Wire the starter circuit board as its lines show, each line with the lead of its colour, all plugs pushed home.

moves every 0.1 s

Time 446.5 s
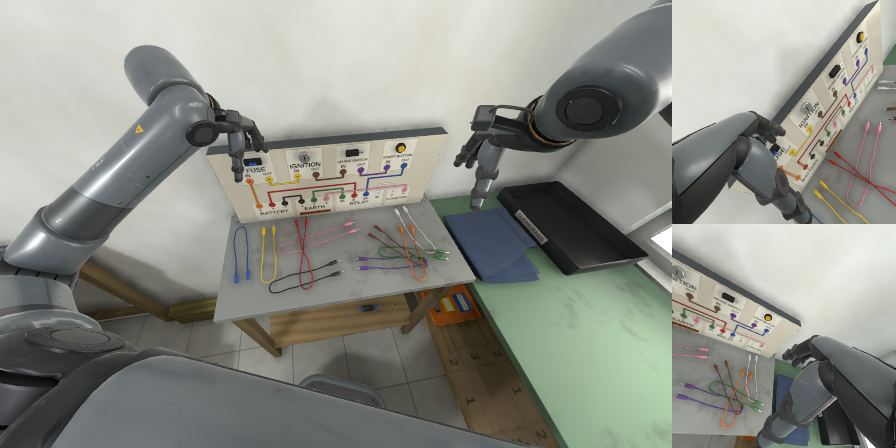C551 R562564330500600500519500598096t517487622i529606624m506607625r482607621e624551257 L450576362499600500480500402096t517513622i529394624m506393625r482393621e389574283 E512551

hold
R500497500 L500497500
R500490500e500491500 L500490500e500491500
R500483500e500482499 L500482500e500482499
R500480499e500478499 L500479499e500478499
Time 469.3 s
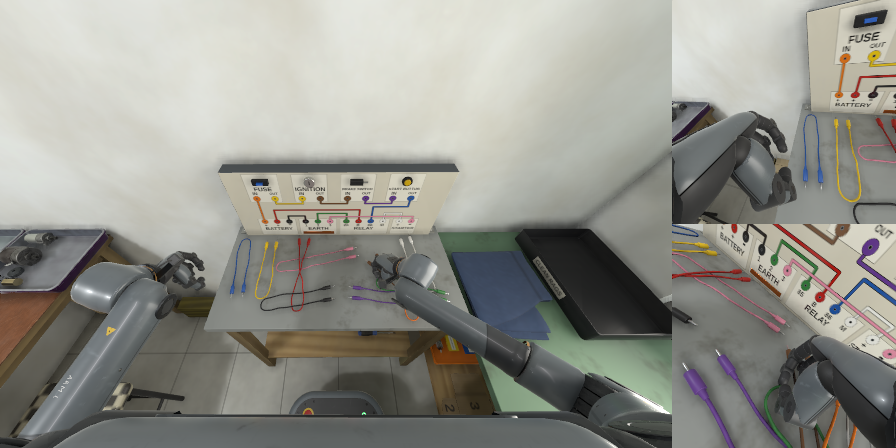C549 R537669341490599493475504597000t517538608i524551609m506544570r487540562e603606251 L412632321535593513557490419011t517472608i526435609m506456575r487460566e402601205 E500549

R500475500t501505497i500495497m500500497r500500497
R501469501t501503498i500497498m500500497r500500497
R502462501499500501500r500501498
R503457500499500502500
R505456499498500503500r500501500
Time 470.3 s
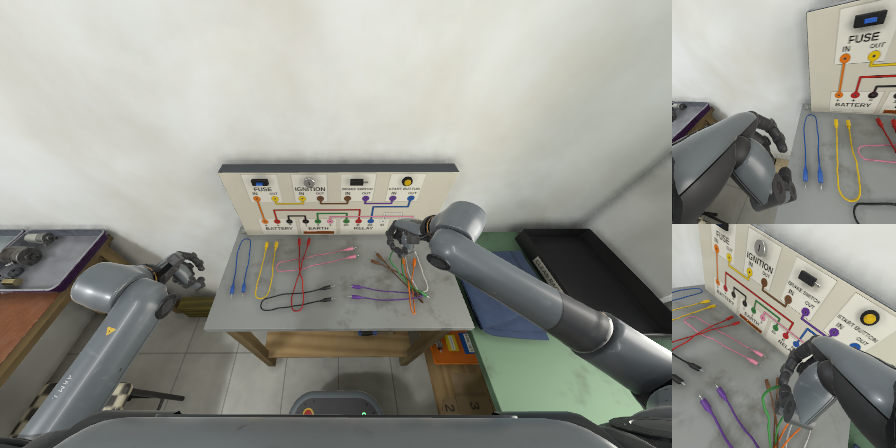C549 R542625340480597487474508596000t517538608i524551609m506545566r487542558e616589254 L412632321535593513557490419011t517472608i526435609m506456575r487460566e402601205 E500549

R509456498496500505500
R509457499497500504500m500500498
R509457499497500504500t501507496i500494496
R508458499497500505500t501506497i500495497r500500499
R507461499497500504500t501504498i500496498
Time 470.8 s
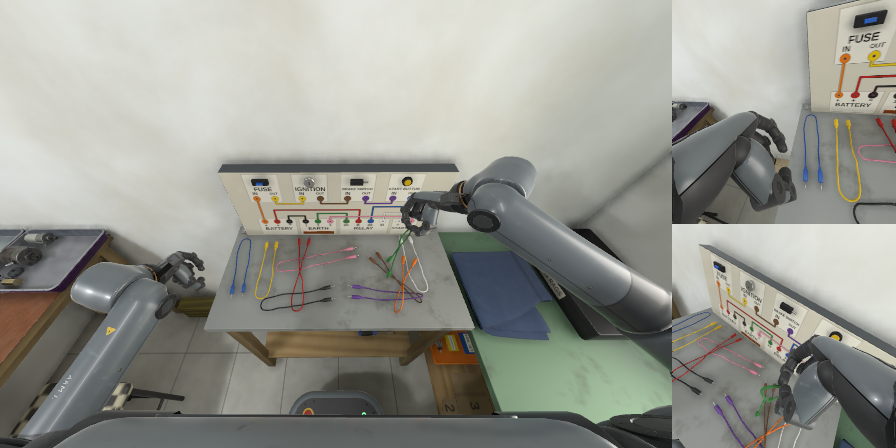C549 R547602339472594482474511596000t517538608i524551609m506545564r486543557e621579256 L412632322535593513557490419011t517472608i526435609m506456575r487460566e402601205 E500549

R506466499497500503500i500497498m500500501r500500501
R504474500m500500502r500499502
R502482501m500499503r500499503
R501490500
R500497500
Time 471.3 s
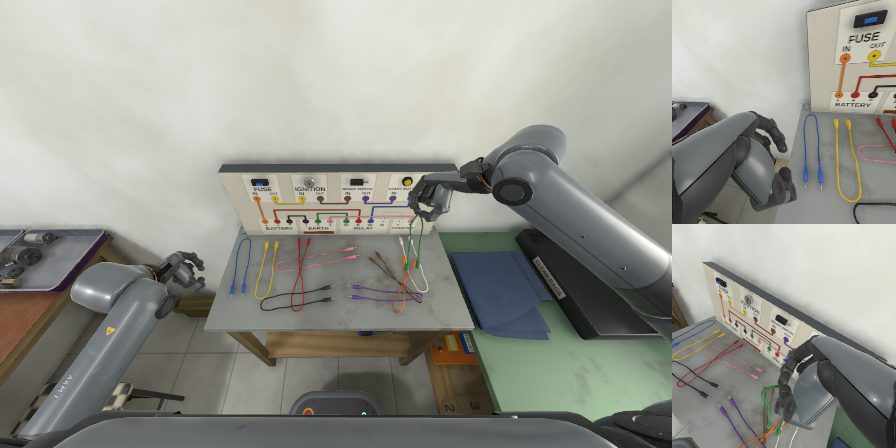C549 R548591339470593480473512596000t517538608i524551609m506544567r487542559e623575258 L412632321535593513557490419011t517472608i526435609m506456575r487460566e402601205 E500549

Rm500500501
hold
hold
Rr500500501
hold
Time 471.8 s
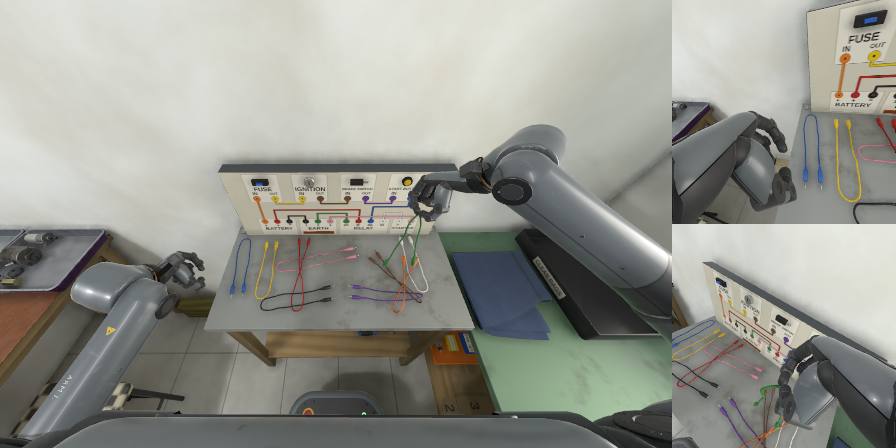C549 R548591339470593480473512596000t517538608i524551609m506544567r487542560e622575258 L412632322535593513557490419011t517472608i526435609m506456575r487460566e402601205 E500549

hold
hold
hold
hold
hold
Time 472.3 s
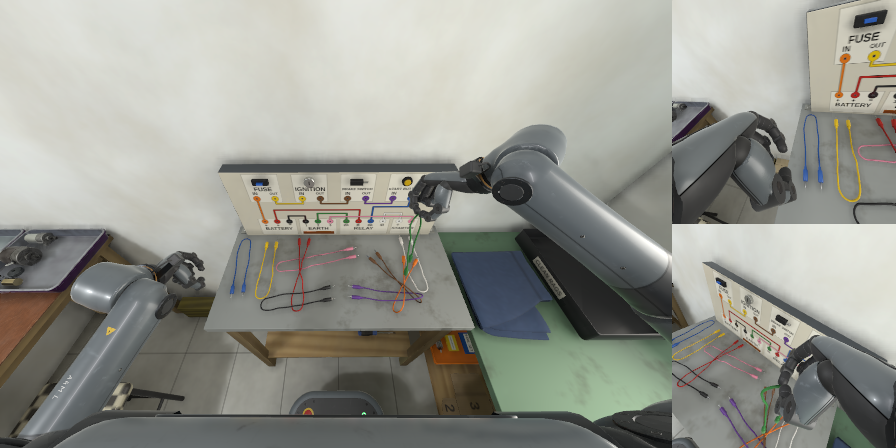C549 R548591339470593480473512596000t517538608i524551609m506544567r487542560e622575258 L412632322535593513557490419011t517472608i526435609m506456575r487460566e402601206 E500549

hold
hold
hold
hold
hold
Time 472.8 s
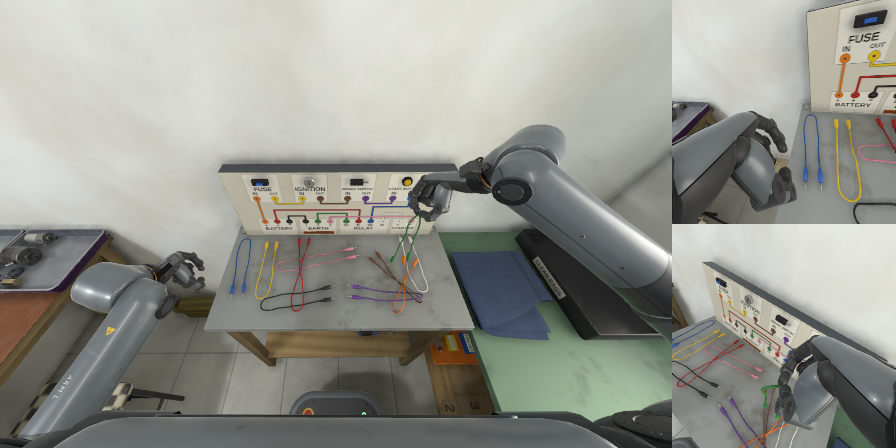C549 R548591339470593480473512596000t517538608i524551609m506544567r487542560e622575258 L412632322535593513557490419011t517472608i526435609m506456575r487460566e402601206 E500549

hold
hold
hold
hold
hold
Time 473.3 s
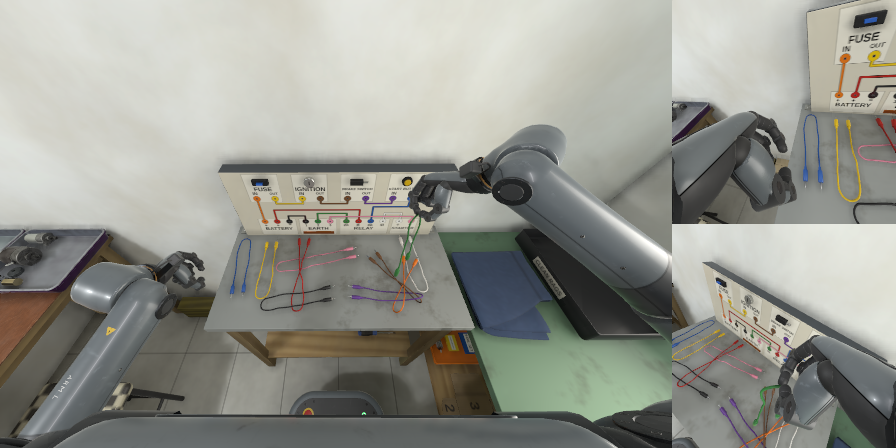C549 R548591339470593480473512596000t517538608i524551609m506544567r487542560e622575258 L412632322535593513557490419011t517472608i526435609m506456575r487460566e402601206 E500549

hold
hold
hold
hold
hold
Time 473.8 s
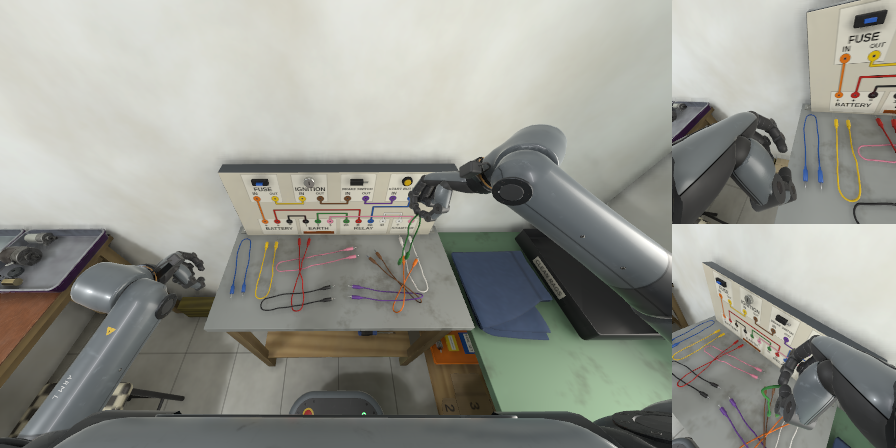C549 R548591339470593480473512596000t517538608i524551609m506544567r487542560e622575258 L412632322535593513557490419011t517472608i526435609m506456575r487460566e402601206 E500549

hold
hold
hold
hold
hold
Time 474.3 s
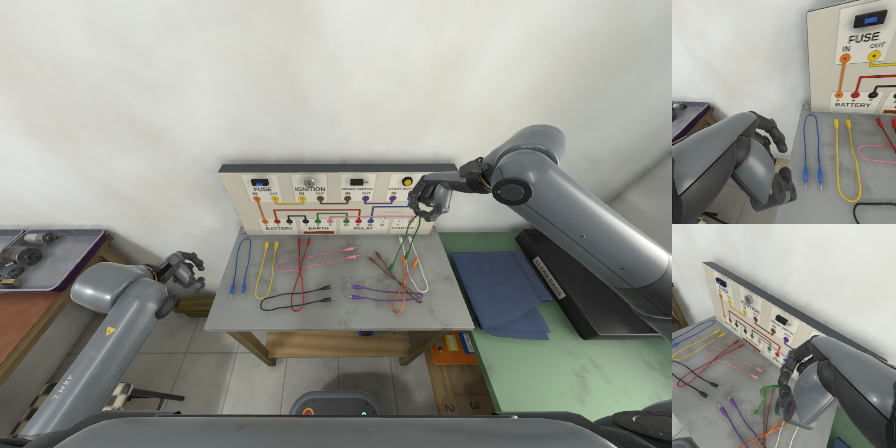C549 R548591339470593480473512596000t517538608i524551609m506544567r487542560e622575258 L412632322535593513557490419011t517472608i526435609m506456575r487460566e402601206 E500549

hold
hold
hold
hold
hold
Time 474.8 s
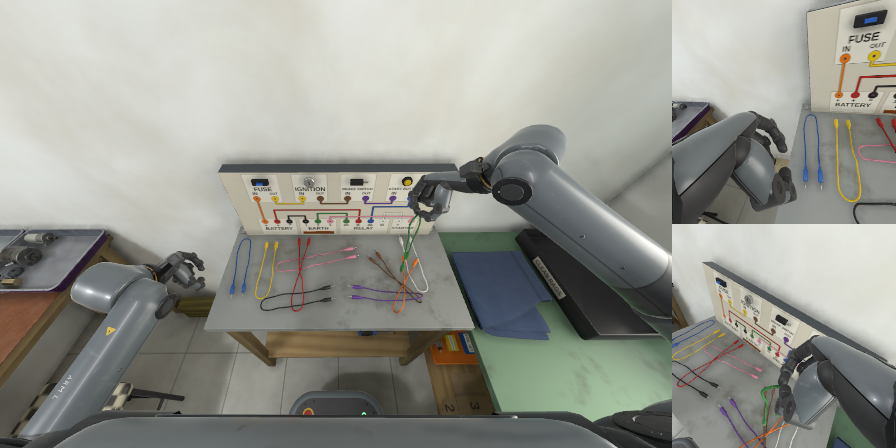C549 R548591339470593480473512596000t517538608i524551609m506544567r487542560e622575258 L412632322535593513557490419011t517472608i526435609m506456575r487460566e402601206 E500549

hold
hold
hold
hold
hold
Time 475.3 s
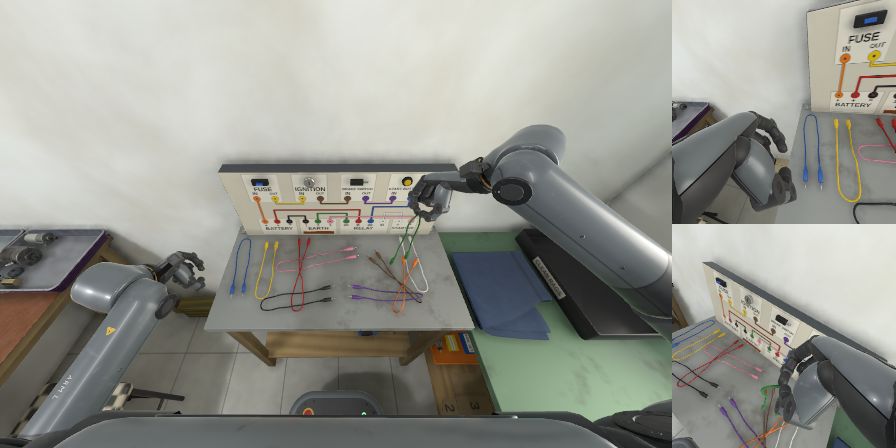C549 R548591339470593480473512596000t517538608i524551609m506544567r487542560e622575258 L412632322535593513557490419011t517472608i526435609m506456575r487460566e402601206 E500549

hold
hold
hold
hold
hold
